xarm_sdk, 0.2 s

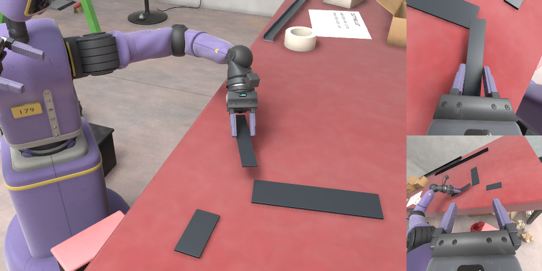R 359 4 913, 49 82 -29, 77 -56 -31, 68. L 368 427 673, 66 -25 -71, -35 -94 0, 32. Camera 1072 20 1240, -75 32 -58, 40 92 0
right.set_servo_cartesian([358.9, 4.1, 912.5, -133.2, -64.6, 9.8])
right.set_gripper_position(850)
left.set_servo_cartesian([368.0, 427.2, 673.4, 179.9, -44.7, -20.5])
left.set_gripper_position(402)

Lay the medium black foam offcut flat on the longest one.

right.set_servo_cartesian([359.0, 4.2, 912.4, -133.1, -64.7, 9.7])
left.set_servo_cartesian([392.0, 432.9, 676.2, 180.5, -44.7, -11.9])
left.set_gripper_position(350)
